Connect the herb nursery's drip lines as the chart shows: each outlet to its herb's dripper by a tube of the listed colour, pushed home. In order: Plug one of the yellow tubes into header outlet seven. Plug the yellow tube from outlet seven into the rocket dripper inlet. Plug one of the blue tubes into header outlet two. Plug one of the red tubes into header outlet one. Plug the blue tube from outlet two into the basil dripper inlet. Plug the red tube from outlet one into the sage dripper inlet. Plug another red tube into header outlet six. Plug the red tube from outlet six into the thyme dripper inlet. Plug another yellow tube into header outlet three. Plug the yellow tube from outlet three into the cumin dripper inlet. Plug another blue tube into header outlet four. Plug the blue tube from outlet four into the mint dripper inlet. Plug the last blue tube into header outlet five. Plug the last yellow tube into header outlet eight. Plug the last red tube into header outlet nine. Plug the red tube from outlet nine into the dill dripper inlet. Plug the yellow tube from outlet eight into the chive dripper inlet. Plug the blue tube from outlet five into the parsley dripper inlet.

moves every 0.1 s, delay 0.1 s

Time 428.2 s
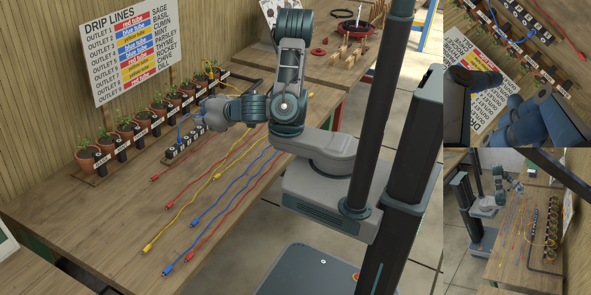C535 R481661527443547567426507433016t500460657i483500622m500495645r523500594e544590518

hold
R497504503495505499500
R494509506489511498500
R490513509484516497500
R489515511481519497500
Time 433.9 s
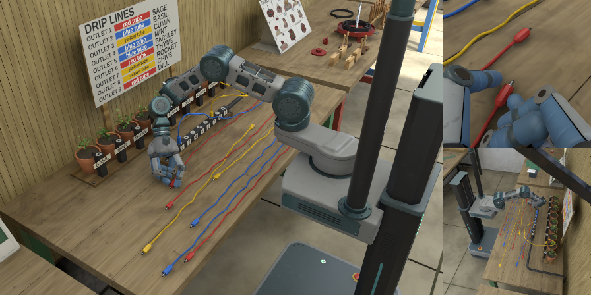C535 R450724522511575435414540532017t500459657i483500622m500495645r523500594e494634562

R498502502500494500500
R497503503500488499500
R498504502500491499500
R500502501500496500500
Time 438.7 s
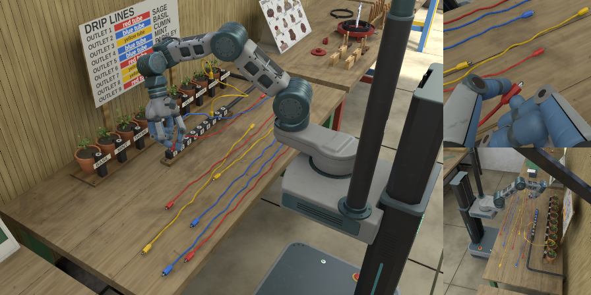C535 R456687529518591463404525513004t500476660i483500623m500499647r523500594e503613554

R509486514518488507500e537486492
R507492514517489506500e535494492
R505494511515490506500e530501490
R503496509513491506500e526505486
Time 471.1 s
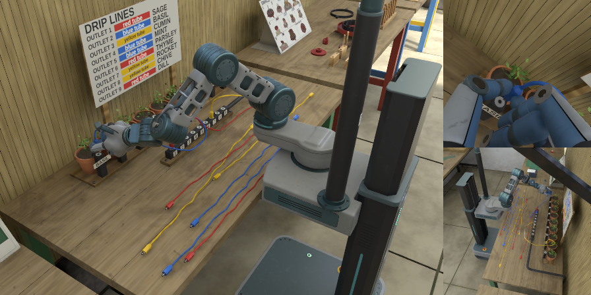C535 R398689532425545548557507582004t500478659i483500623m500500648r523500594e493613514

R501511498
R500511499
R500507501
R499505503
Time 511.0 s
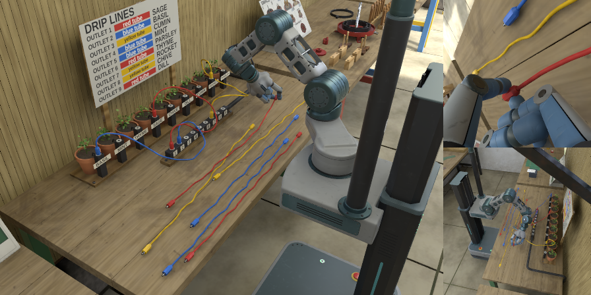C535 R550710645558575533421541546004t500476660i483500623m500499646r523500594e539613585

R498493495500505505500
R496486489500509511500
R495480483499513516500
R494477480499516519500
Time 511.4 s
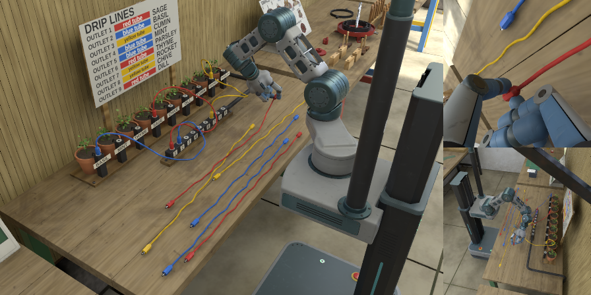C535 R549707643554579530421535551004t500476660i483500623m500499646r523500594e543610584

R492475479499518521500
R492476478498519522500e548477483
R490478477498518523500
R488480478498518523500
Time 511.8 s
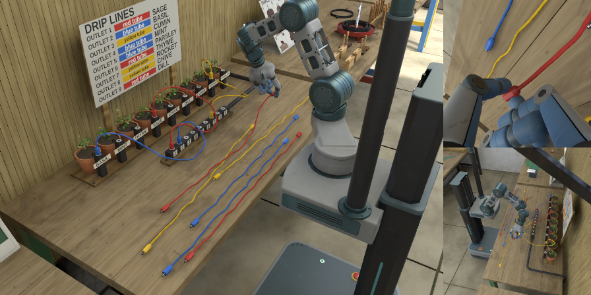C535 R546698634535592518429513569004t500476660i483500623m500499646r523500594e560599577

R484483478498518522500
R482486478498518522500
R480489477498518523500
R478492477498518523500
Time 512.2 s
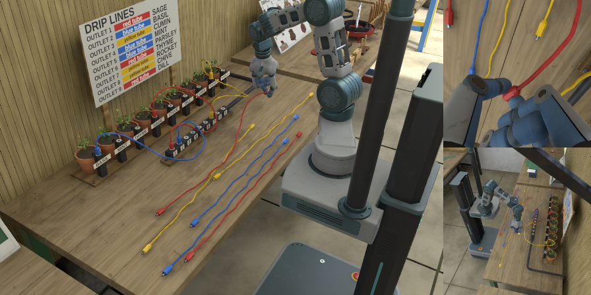C535 R539691624508599511448494585004t500476660i483500623m500499646r523500594e576593570

R476494477498518523500
R474495477498518523500
R474495476498518523500
R473496476499518523500
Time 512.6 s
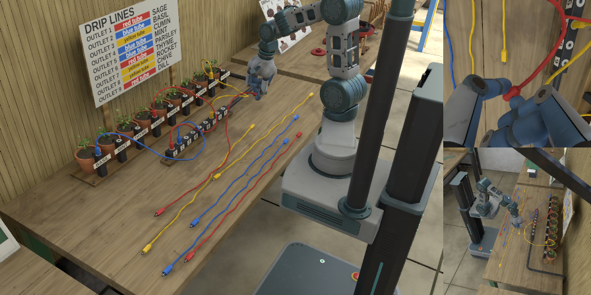C535 R528688615480597512476483596004t500476660i483500623m500499646r523500594e586590562

R473498478499518523500
R472500480499517522500
R472502483499517522500e507500495
R471504485499518523500e502501501
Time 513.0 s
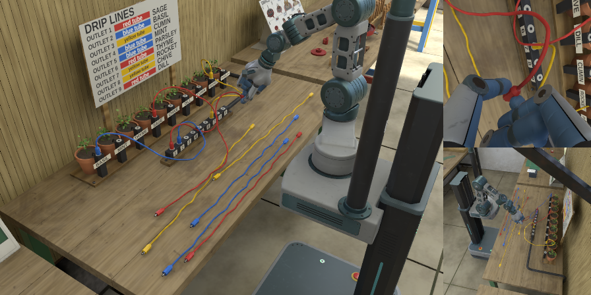C535 R516687606454587520508482598004t500476660i483500623m500499646r523500594e591589556

R473506487499518523500e492502505
R472508490499518522500e479503506
R470510492500518522500e465507506
R470512494500518522500e452513501
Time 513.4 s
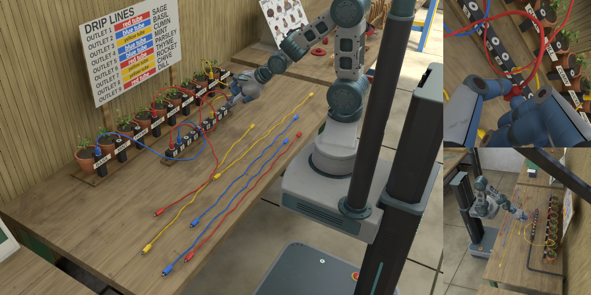C535 R504689601437570533538490592004t500477660i483500623m500500647r523500594e588589557

R469515496500516521500e443523495
R468518499500514519500e439534488
R473521503501509513500
R478522506501504506500
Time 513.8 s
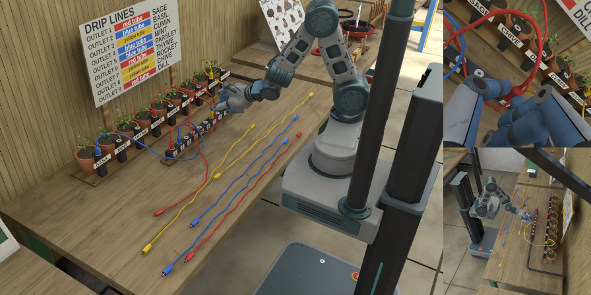C535 R491694601429551549559505581004t500478659i483500623m500500647r523500594e566598556

R484520508
R489516507
R494509505501500501500
hold
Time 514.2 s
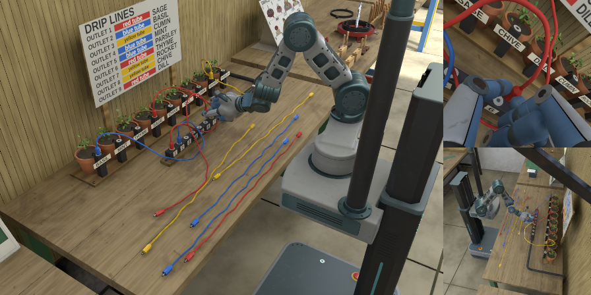C535 R484702604428547551562508578004t500478659i483500623m500501648r523500594e554607557

R500500500
hold
hold
hold
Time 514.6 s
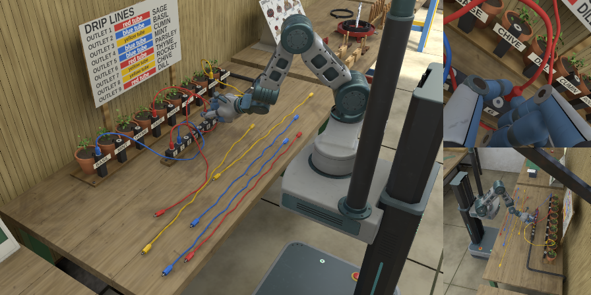C535 R483703604428546552562508578004t500478659i483500623m500501648r523500594e553609557

hold
hold
hold
hold
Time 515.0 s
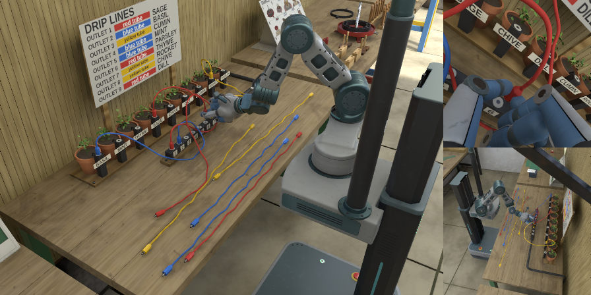C535 R483703604428546552561508578004t500478659i483500623m500501648r523500594e553609557

hold
hold
hold
hold
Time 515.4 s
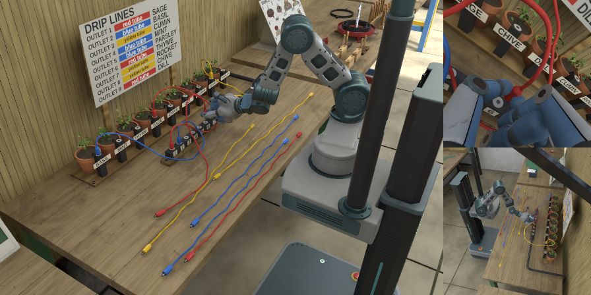C535 R483703604428546552561508578004t500478659i483500623m500501648r523500594e553609557

hold
hold
hold
hold
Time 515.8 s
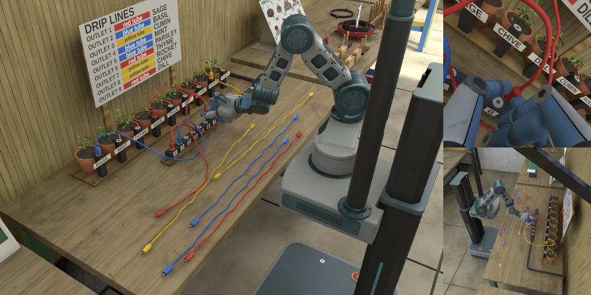C535 R483703604428546552561508578004t500478659i483500623m500501648r523500594e553609557

R500504496
R501507494501499500500
R500508496
R500507500
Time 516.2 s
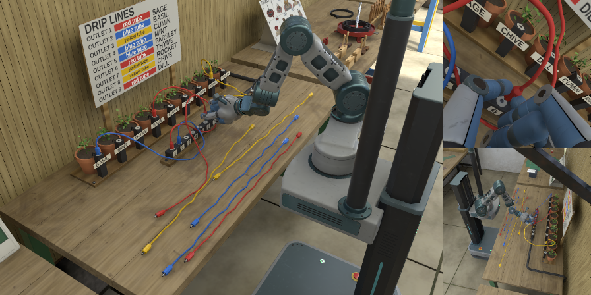C535 R483705603428546552561508579004t500478659i483500623m500501648r523500594e552610556

R499506502
R499504502
R499504501
R499504501
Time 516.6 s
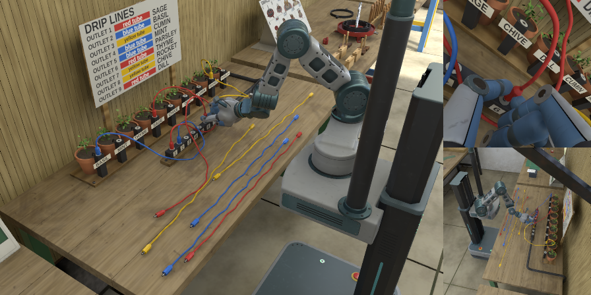C535 R483707603427546552561507579004t500478659i483500623m500501648r523500594e550612556

R500503500
R500503499
hold
hold
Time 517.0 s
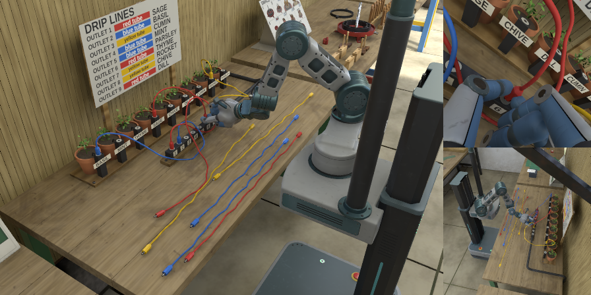C535 R483708603427545552561507579004t500479659i483500623m500501648r523500594e549613556

hold
R500504500
R500507500
R500510499
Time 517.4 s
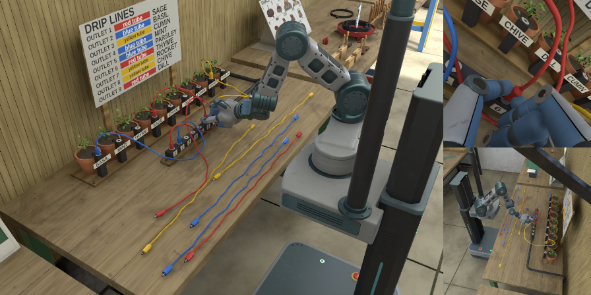C535 R483708603427545552561508579004t500479659i483500623m500501648r523500594e549614556

R500512499
R500511500
R500507500
R500502500
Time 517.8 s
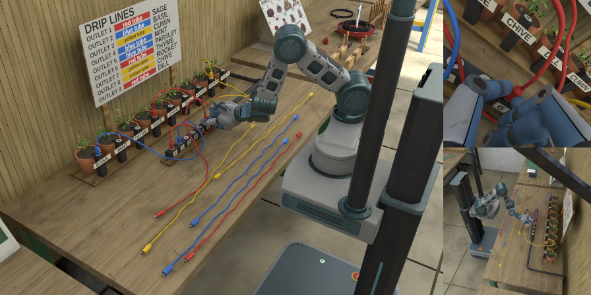C535 R483710603427544552561508579004t500479659i483500623m500502648r523500594e548616556

R500498500
hold
R500498500
hold
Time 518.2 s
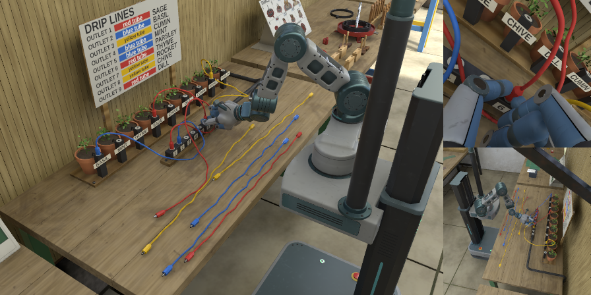C535 R483710603427546552561507579004t500479659i483500623m500502648r523500594e548615556

hold
Rt500493498m500499500
Rm500500499
Rt500493498m500501500
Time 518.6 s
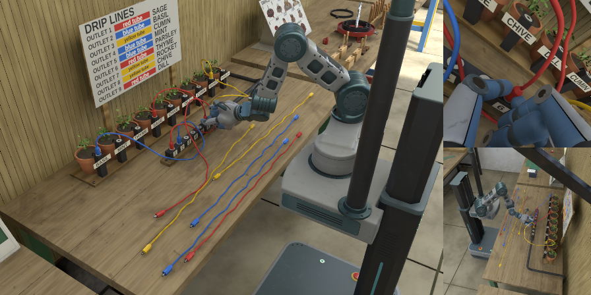C535 R483710603428546552561507579006t500477658i483500623m500502648r523500594e548615556

Rt500492497m500501500
Rt500488500m500499500
Rt500484502
Rt500488503
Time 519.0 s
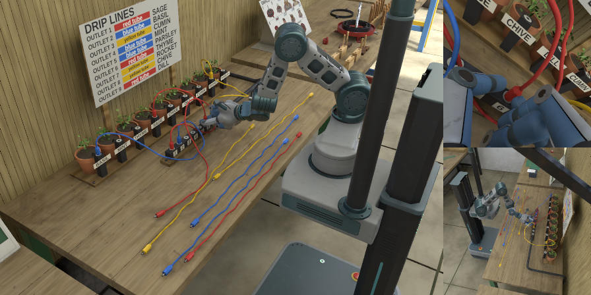C535 R483710603427546552561507579019t500465656i483500623m500502648r523500594e549614556

hold
hold
R506498496
R513495491
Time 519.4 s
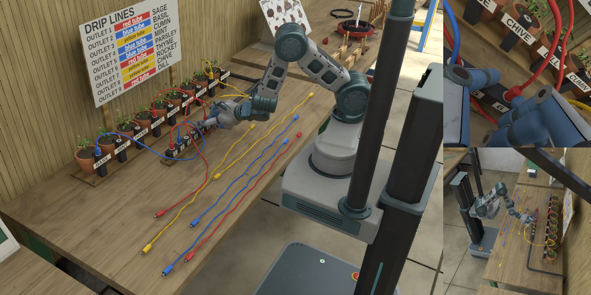C535 R483710603427546552561507579028t500456658i483500623m500502648r523500594e549614556

R521491485t500501500
R525486481t500502499
R526473479
R522462479500498499500t500502499m500501500e547465487
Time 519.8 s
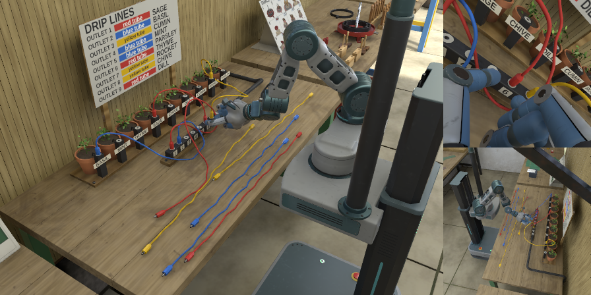C535 R492705596427546551561507579026t500457658i483500623m500502648r523500594e555611551

R505457478498493497500e556460499
R487458476497488495500t500501500e554465507
R473460473496484493500e546472511
R467463469495481493500e533481512
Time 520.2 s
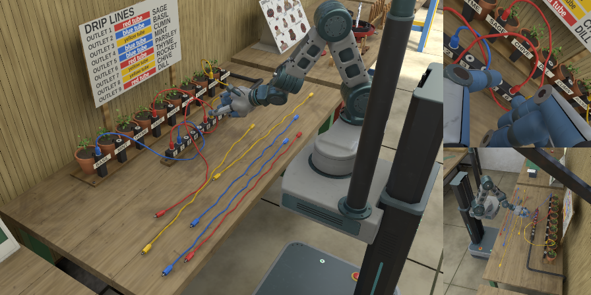C535 R492688586424550542552507585025t500459657i483500623m500502648r523500594e576596549

R464471465495478492500e518489511
R463479461495475492500e502495511
R465486456494474492500
R467491453494474491500
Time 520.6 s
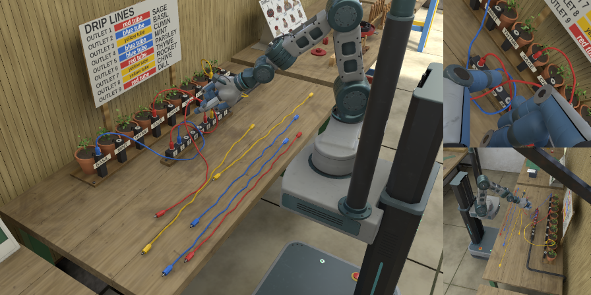C535 R478677571422561514524509597025t500459657i483500623m500502648r523500594e584591553

R471496451494473491500
R474498450494473491500
R478500448493472490500
R482501446493472490500
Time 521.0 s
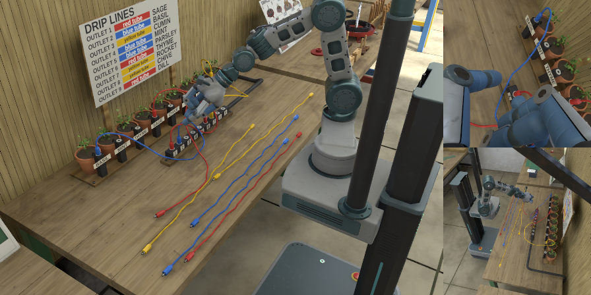C535 R467676549432571481489516598025t500459657i483500623m500502648r523500594e574592557

R486506446493472490500
R490513447494473491500
R493524452494475492500
R496535458494478492500
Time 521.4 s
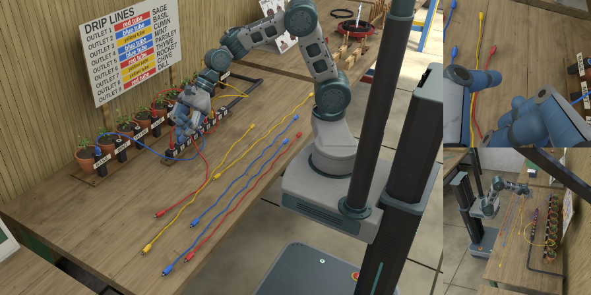C535 R462680526456576452455528585025t500459657i483500623m500502648r523500594e555596559

R499543465495481493500
R500548470496483494500e452531499
R501548476497487496500e460532498
R501546483497491497500e468532499
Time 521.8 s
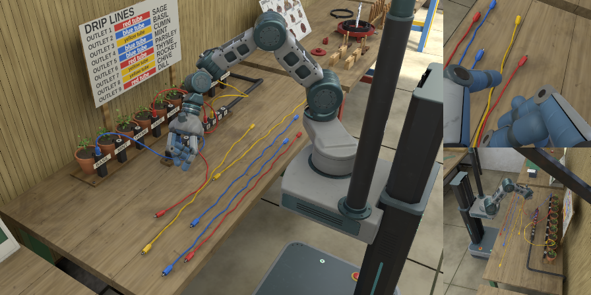C535 R463698511479576438438539568025t500459657i483500623m500502648r523500594e533607559

R500538492e478525500
R500529498e485515500
R500515500e495508500
R501505500e500503500
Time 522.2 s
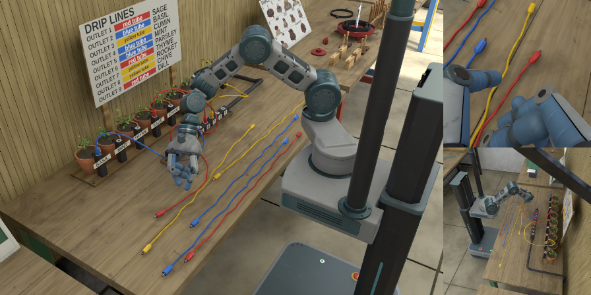C535 R463713508484575435435541564025t500459657i483500623m500502648r523500594e523617559

hold
hold
hold
hold
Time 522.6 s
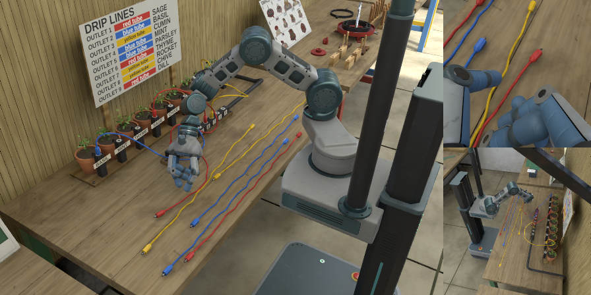C535 R463713508484575436435541564025t500459657i483500623m500502648r523500594e523618559

Rm500492496
hold
R500500500500499500500m500492496
hold
Rm500497498
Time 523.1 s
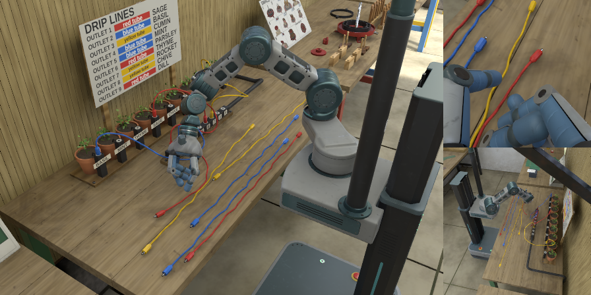C535 R463713508484575436435541564018t500459657i483500622m500495645r523500594e523618559

hold
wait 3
R494502494500501500500
R487505487
R480508480500502500500
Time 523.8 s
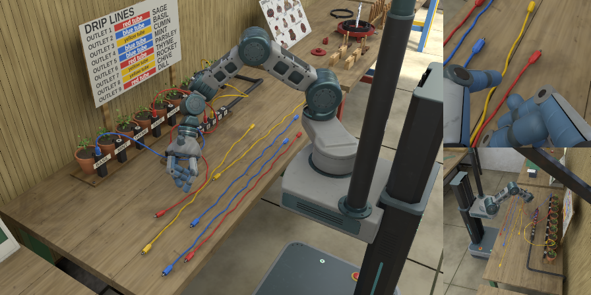C535 R462714506484575436435541564017t500459657i483500622m500495645r523500594e522618559

R476509477500503500500
R476510475500503500500
R475510476501503501500
R479513479
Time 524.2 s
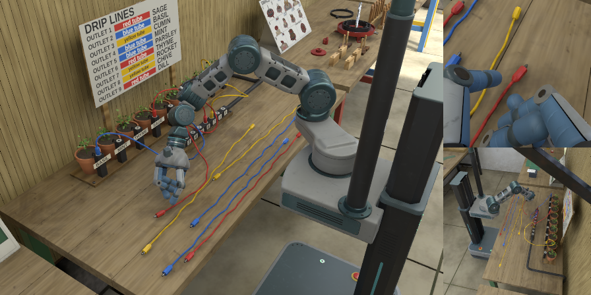C535 R452718496482575436437541566017t500459657i483500622m500495645r523500594e514622553

R484515484500502501500
R491515491
R497512497
R500507500
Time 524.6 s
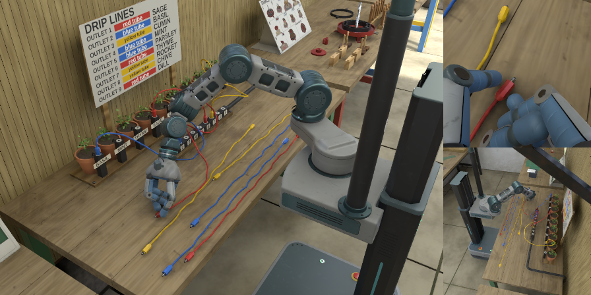C535 R446724491480575437438541568017t500459657i483500622m500495645r523500594e507627547

hold
Rm500497498
Rm500496497
Rm500495496
Rm500494496
Rm500493495
Rt500507503m500498500
Rm500496497
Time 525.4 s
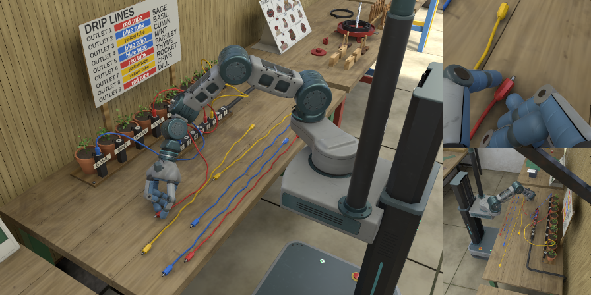C535 R446725491480575437438540568016t500459657i483500622m500494644r523500594e507629547

Rt500508503
Rt500513499m500495495
Rt500514498
Rt500516496m500494494
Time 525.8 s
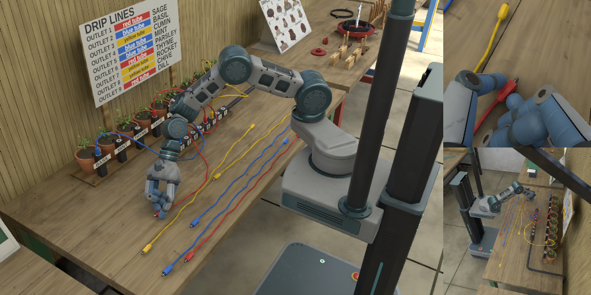C535 R446724490480575436438541567008t500467661i483500622m500494644r523500594e507628547

Rt500518495m500494494
Rt500519493m500493493
Rt500521492m500492493
Rt500522491
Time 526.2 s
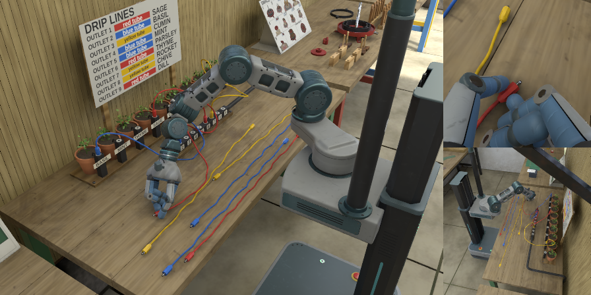C535 R446724490480574436438541567004t500472661i483500622m500495644r523500594e507628547

Rm500492494
Rm500492495
Rt500522490m500493495
R499502502m500493496
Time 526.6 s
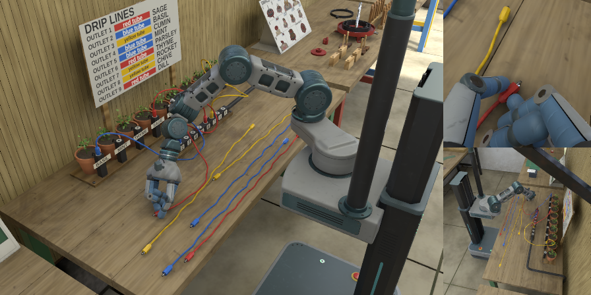C535 R446724490480574436438541567004t500473661i483500622m500495644r523500594e507629547

R499493502
R499481502
R500466500t500521490e513482501
R500461500
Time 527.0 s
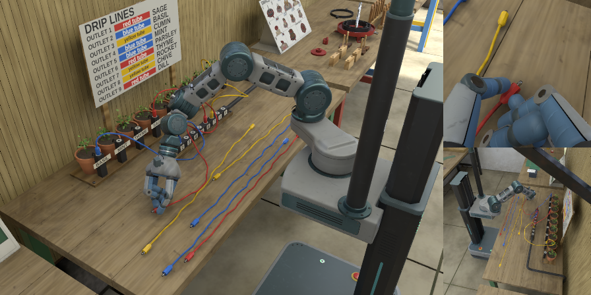C535 R446719491480575437439541568004t500474660i483500623m500497646r523500594e508626548

R500473500
hold
hold
hold
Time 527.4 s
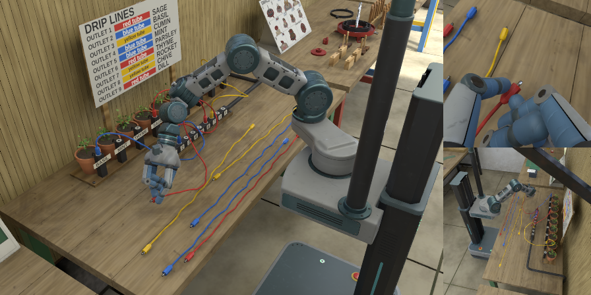C535 R446710491480575437439540568004t500475660i483500623m500498647r523500594e512620548

hold
R500486503503497504500
R499471505507495508500
R500456508510493513500
R499449509513491515500
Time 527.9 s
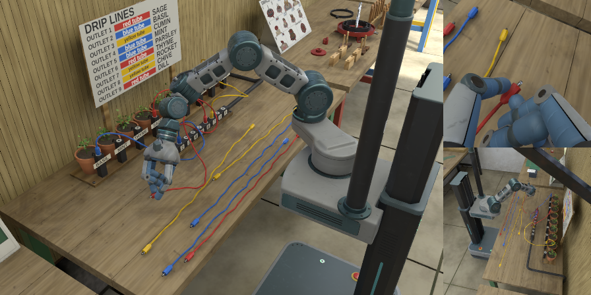C535 R446704492478576440434534567004t500475660i483500623m500498647r523500594e515616548

R499445512514490517500
R499448512515489517500
R500460513517488517500
R500474514519487517500
